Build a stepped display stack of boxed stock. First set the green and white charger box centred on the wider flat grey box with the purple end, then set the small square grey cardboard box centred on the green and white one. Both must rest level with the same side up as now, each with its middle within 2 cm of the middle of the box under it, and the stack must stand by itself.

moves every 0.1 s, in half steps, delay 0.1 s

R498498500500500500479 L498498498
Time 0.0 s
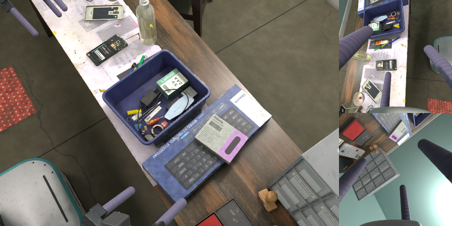C565 R489670281547567558422501562116e407678178 L411689417559565452432508427116e276630446

R498502511498498498500
R499510529495494493500 L498498500
R501520553490490490500
R503528575487486484500
R503532587484484480500
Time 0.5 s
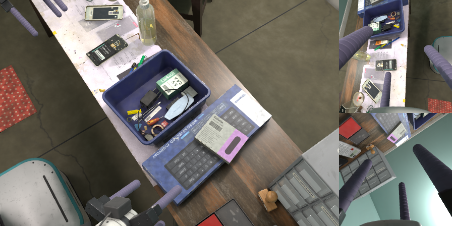C565 R489673289548567557419509558095e410675179 L410689417559565452432508427116e276630446

R502534591484482480500
R503536595484482480500
R505536595484482478500
R505534595484482478500
R503534595482482481500
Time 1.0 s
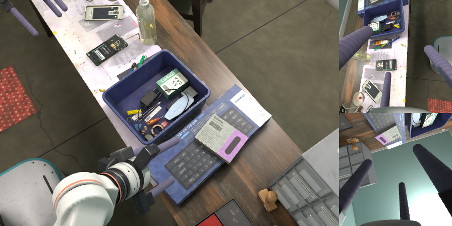C565 R491684315551567554414533540095e427660187 L411689417559565452432508427116e276630446

R502534593482482481500
R504534593484482478500
R505534595484482478500
R505534595484482478500e561456603
R506536594484482480500e555468606
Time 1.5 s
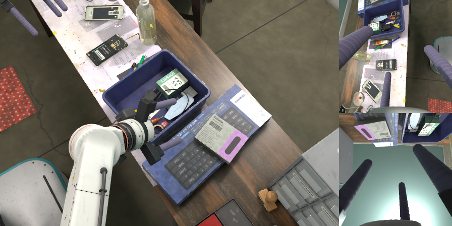C565 R493694342554567551417554517095e447642209 L411689417559565452432508427116e276630446

R508534594484482480500e548474611
R508534594484482478500e540478613
R508534594484482478500e533486616
R508534594484482480500
R510534594484482480500
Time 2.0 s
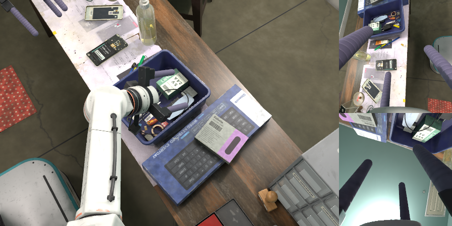C565 R496705368558565550428569494095e459635239 L411689417559565452432508427116e276630445

R512534593484482478500
R512534593484482478500
R512532589484482480500
R513532585484484480500
R512526571487486484500
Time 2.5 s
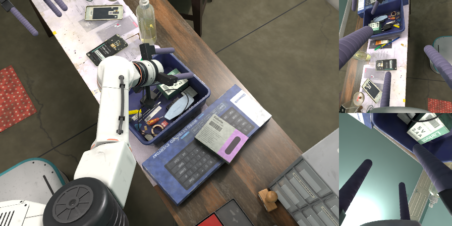C565 R500715394561562550445578470095e462634270 L410689417559565452432508427116e276630445

R509518551492490487500
R505506528497494492500
hold
R502496498
hold
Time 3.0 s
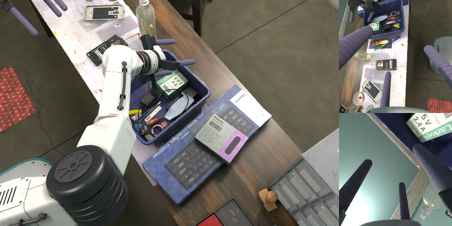C565 R501719404562560550453580462095e460637284 L410689417559565452432508427116e276630445

hold
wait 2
R499494496
hold
hold
R501500496
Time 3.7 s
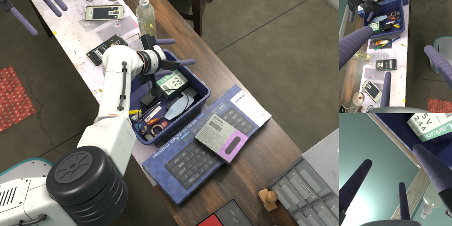C565 R501719404562560550453580462095e460637284 L410689417559565452432508427116e276630445

R504512499
R509528505
R514544508500498500500
R516558509e504550522
R516560507500498500500e503554520
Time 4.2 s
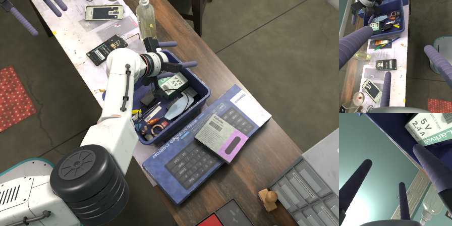C565 R503725405562561550453580462095e461641286 L410689417559565452432508427116e276630445

R511558504
R504548501
R500538498
R497528496
R499522496
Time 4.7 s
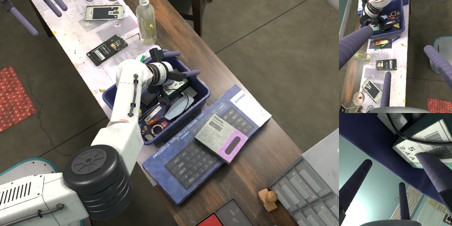C565 R506740407561561550453579461095e461652290 L410689417559565452432508427116e276630445

R499510496
R499502496
hold
hold
R500498498500500500479
hold
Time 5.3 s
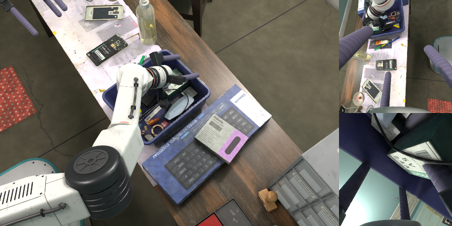C565 R506743407561561550453579461095e461654290 L410689417559565452432508427116e276630445

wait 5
R500496498500500500507
hold
hold
R499498496
hold
hold
hold
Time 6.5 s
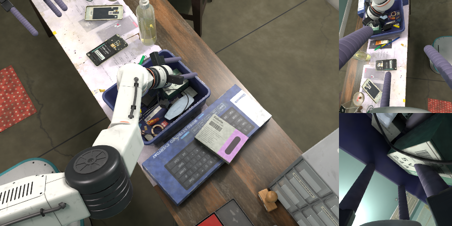C565 R506743407561561550453579461078e461654290 L410689417559565452432508427116e276630445

R497490494506500499490
R495480493514500498500
R494470489522500498500
R493464485528500497500
R491458483532498496500
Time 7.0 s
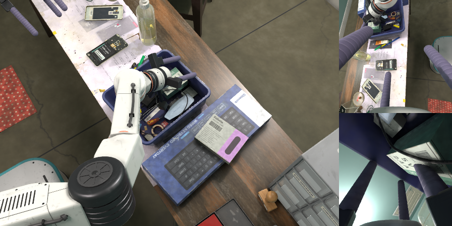C565 R505739405562553557454584471076e463655285 L410689417559565452432508427116e276630445

R489454482534498496500
R486454478534500496500
R486452480534500496500
R481452487534500496500
R479456494530498497500e499542470
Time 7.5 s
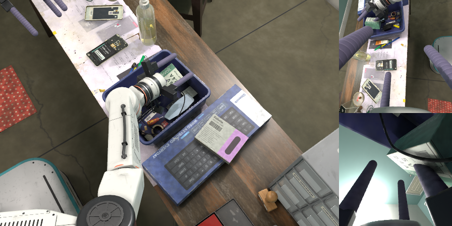C565 R502727401564532570457590498076e465662269 L410689417559565452432508427116e276630445

R480462502524500498500
R483470505516500499500
R487484504508500499500
R494494501
hold
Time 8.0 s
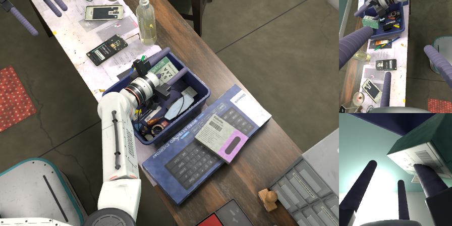C565 R497720401564519575458590512076e465668264 L410689417559565452432508427116e276630446

hold
hold
hold
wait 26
R505496493494498501500
R512496486486498500500
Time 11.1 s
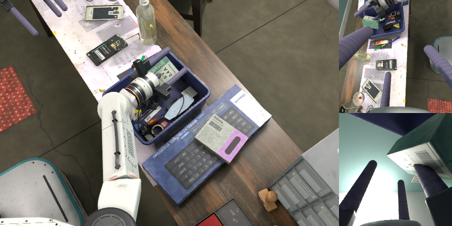C565 R497720401564520575458590512076e465668264 L410689417559565452432508427116e276630446

R518494476476498500500
R523494472470496501500
R527492469466496504500
R526494465464496504500
R526494465462496503500
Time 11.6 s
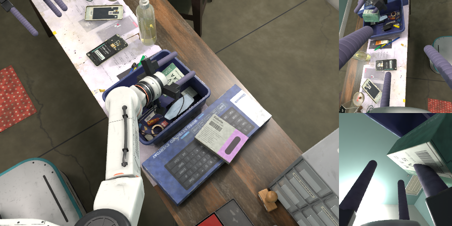C565 R504718395561539569457590487076e465655261 L410689417559565452432508427116e276630446

R528494465462496503500
R530494462466496504500
R535494457470496503500
R551492444482494501500
R567490431494492501500e497494448
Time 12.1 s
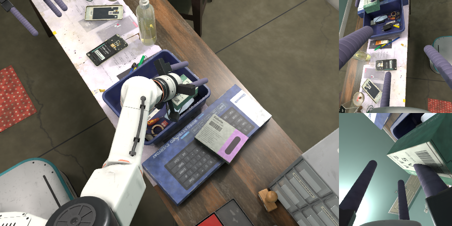C565 R513717385557559557457580459076e463635262 L410689417559565452432508427116e276630446

R572496422500490502500
R574498422500490500500
R572498426500492500500
R569500431500492500500
R558514439500492500500
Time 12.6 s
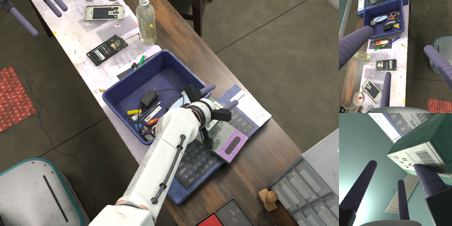C565 R533717364552560561460580455076e461633248 L411689417559565452432508427116e276630445

R544528452500494500500
R524536473
R506540491
R500532498
R498520498
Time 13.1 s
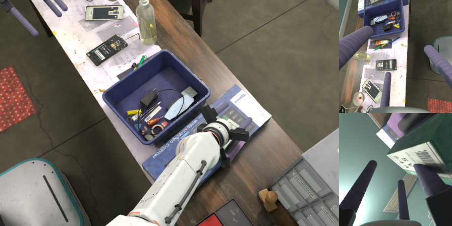C565 R541726356549561563462580453076e461635247 L411689417559565452432508427116e276630445

R496508499
hold
R498500498
hold
hold
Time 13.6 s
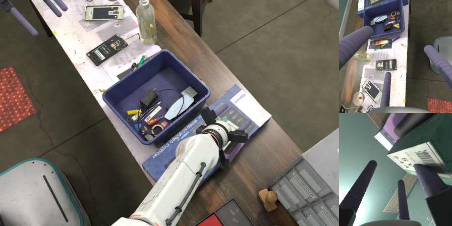C565 R541728356549561562462580453076e462638246 L410689417559565452432508427116e276630445

hold
hold
hold
R498498498500500500521
hold
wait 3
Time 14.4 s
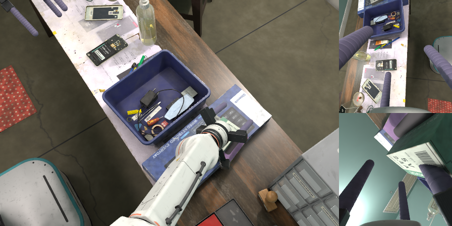C565 R541728356549561562462579452097e462638246 L411689417559565452432508427116e276630445

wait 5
R496498501
hold
hold
hold
R492482491
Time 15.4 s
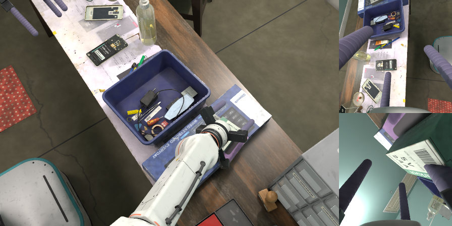C565 R541728356549561562462579453097e462638246 L411689417559565452432508427116e276630445

R484464489502500500500
R466452502502504500500e494492475
R447454522500510500500e497502480
R437472546500514500500
R435488566500516498500
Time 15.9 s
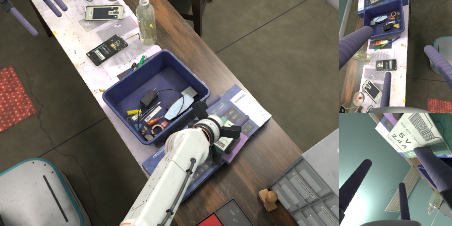C565 R534719357552560561460580455097e460636240 L410689417559565452432508427116e276630446

R434498575500518498500
R432500575500518500500
R429508571500518500500
R433516567502520498500
R435530560502518498500
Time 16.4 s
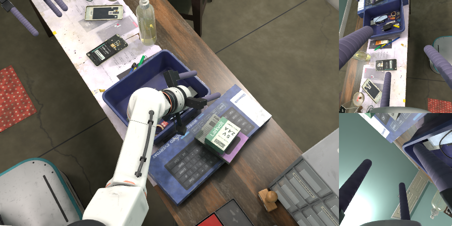C565 R516719377561560551454580461097e463637257 L411689417559565452432508427116e276630446

R442542549500516500500
R457538534500514500500
R473526521500508500500
R485512509500504500500
hold
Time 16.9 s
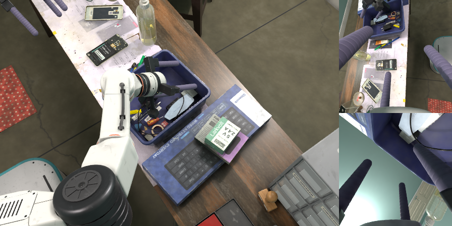C565 R503729390568560543449580468097e462640277 L410689417559565452432508427116e276630445

hold
hold
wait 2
R501498496
hold
hold
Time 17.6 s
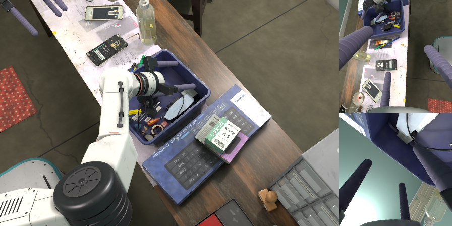C565 R502729390568560542449580469097e462640278 L410689417559565452432508427116e276630445

hold
R510512498500500500460
R518528501500500500460
R525538502500500500460e504538511
R525538504500500500460e504540510
R523540502500500500460
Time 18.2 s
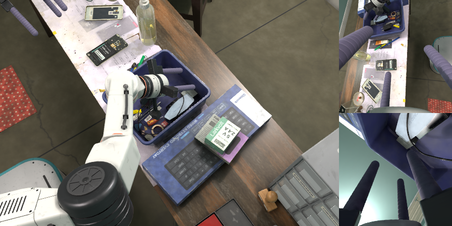C565 R507736390568560542449580469057e463647280 L410689417559565452432508427116e276630445

R521538502502500500460
R517532503502500500468
R513528502
R507526503
R505524503
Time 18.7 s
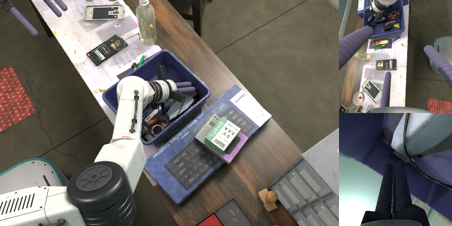C565 R511745392568560542449580469009e463653282 L410689417559565452432508427116e276630445

R502512500
R500502498
hold
hold
hold
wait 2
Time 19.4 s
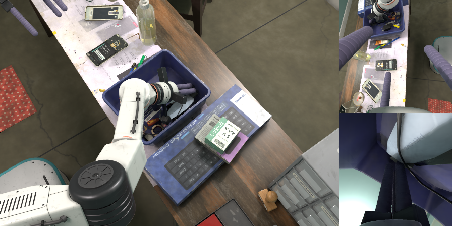C565 R512748393568560542449580469009e463655284 L410689417559565452432508427116e276630446

hold
R496502501498498500500
R491502506498496500500
R480502514500490500500
R473502519500486500500
R465502522500484502500
R459502523500482502500
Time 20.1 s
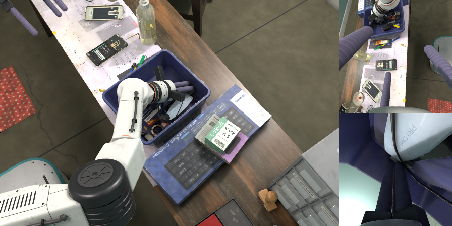C565 R509748395566560546452580465009e463655284 L410689417559565452432508427116e276630446

R457502522500480500500
R455502522500480500500
R458502517498482500500
R464502513498484502500
R471502507498488502500
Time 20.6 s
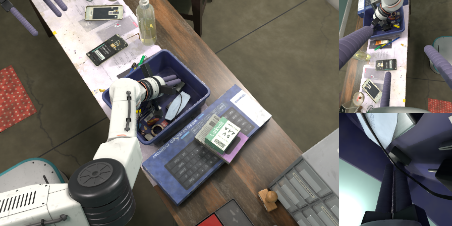C565 R498748402558559556459581458009e463655285 L410689417559565452432508427116e276630445

R482500503500494502500
R492494501
R497482496
R504468487
R510460478500498500500
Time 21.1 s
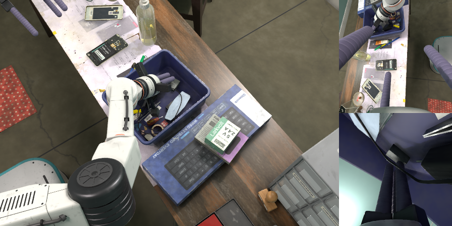C565 R494747404554560559460580455009e463653284 L410689417559565452432508427116e276630445

R514464475e505484471
R512474476
R508486486
hold
R500498498
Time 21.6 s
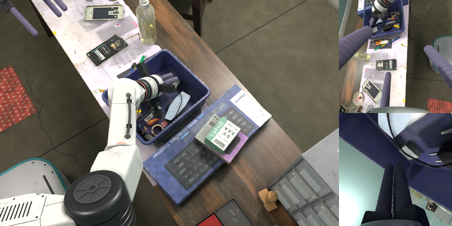C565 R496739398553560560460580455009e464649277 L410689417559565452432508427116e276630445

hold
hold
hold
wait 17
R500498498500500500540
R500498498500500500540
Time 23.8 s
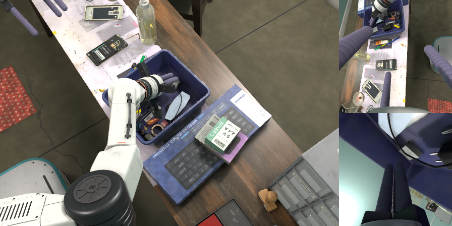C565 R497739399553560560460580455009e464649277 L410689417559565452432508427116e276630445

R500498498500500500540
R498498498502500500540
R498498498502500500522
R499498496
R500498498
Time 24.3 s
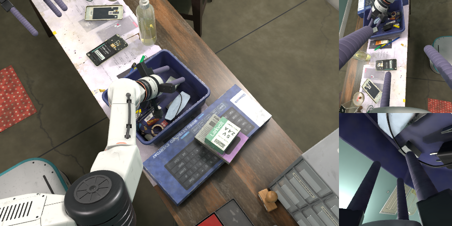C565 R496739399553560560460580455061e464649277 L410689417559565452432508427116e276630445

R501502504500494500500
R502504512500486500500
R501508516500482500500
R499514516500480502500
R500524510500486502500
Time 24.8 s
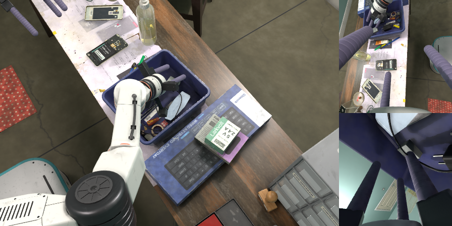C565 R497741402546560565465580451061e464650277 L410689417559565452432508427116e276630445

R501530504
R498528502
R500520498
R499510496
hold
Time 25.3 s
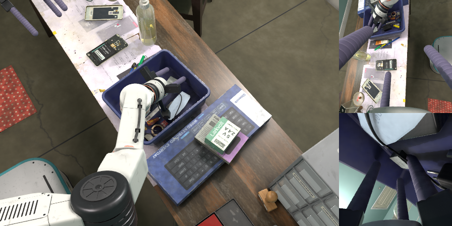C565 R497749403543561567467580449061e464655278 L410689417559565452432508427116e276630445

hold
hold
hold
R500498498500500500483
hold
hold
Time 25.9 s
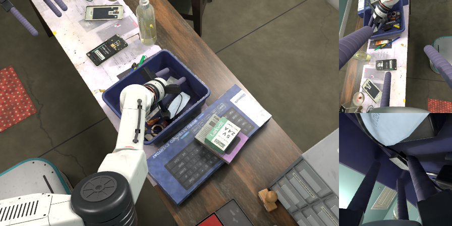C565 R497749403543561567467580449061e464656278 L410689417559565452432508427116e276630445

hold
hold
hold
R499478496502500500492
R497458494
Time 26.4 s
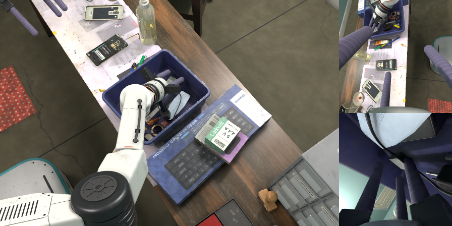C565 R497749403543561567467580449047e464656278 L410689417559565452432508427116e276630445

R497436494
R497420494
R497410496498500500500
R498414498e489436496
R500432498
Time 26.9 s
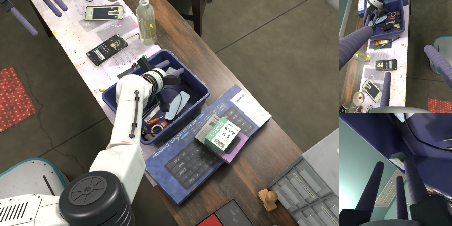C565 R496731403544560567467580450047e463642275 L410689417559565452432508427116e276630445

R499452496
R500474498
hold
hold
hold
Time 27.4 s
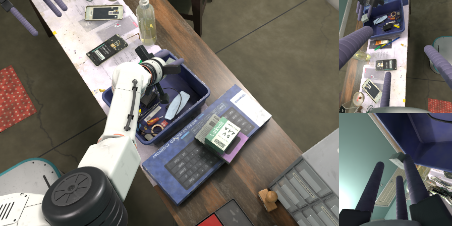C565 R496720403543560567467580450047e461634274 L410689417559565452432508427116e276630445

R499498496
hold
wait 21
R511494482500506500500
R524490465500514500500
R537486447500522500500
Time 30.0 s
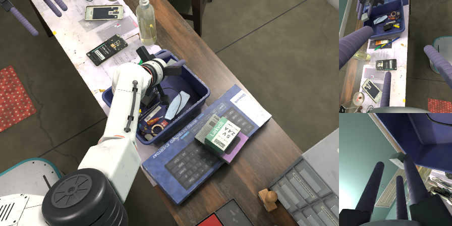C565 R498719400546560565465580451047e461633273 L410689417559565452432508427116e276630445

R547484431500526500500
R553484422500524500500
R557486419500518500500
R556492417
R554494417500498500500
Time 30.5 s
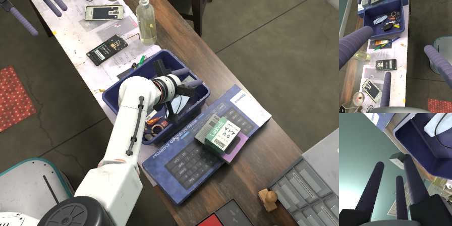C565 R512716381557560556456580458047e461630262 L410689417559565452432508427116e276630445

R553496420500492500500e497512425
R553498420500490500500e494510432
R555500419500492500500
R553500420500492500500
R548506427500492500500
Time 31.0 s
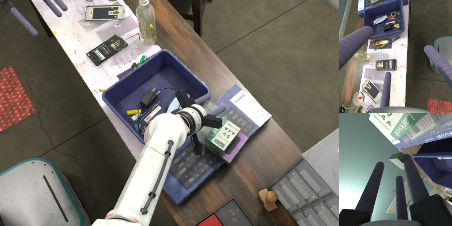C565 R528716356553560560460580455047e458631239 L411689417559565452432508427116e276630445

R543512435500494500500
R526524461500496500500
R509534484
R501530496
R498518498
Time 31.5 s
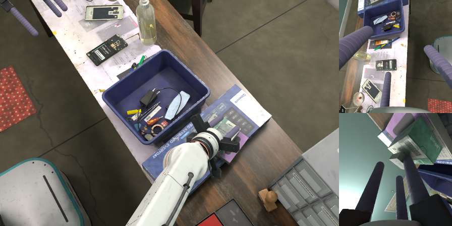C565 R535722347551561561461580454047e458633235 L411689417559565452432508427116e276630446

R496508501
hold
R498498498
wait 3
R498498500
hold
R496498501
hold
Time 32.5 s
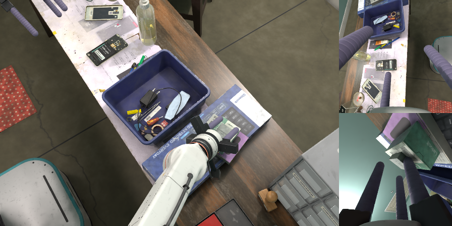C565 R535724347551560561461580454047e459636235 L411689417559565452432508427116e276630445

hold
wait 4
R500498498500500500511
hold
hold
hold
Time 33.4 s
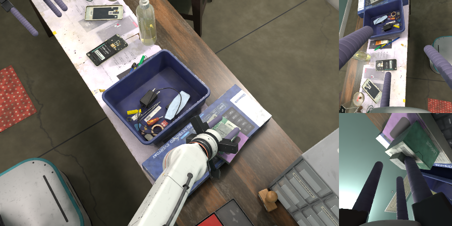C565 R534724348551561561461580454058e459636235 L411689417559565452432508427116e276630446

hold
hold
R496488499
R493476495
R487462486
R479450475
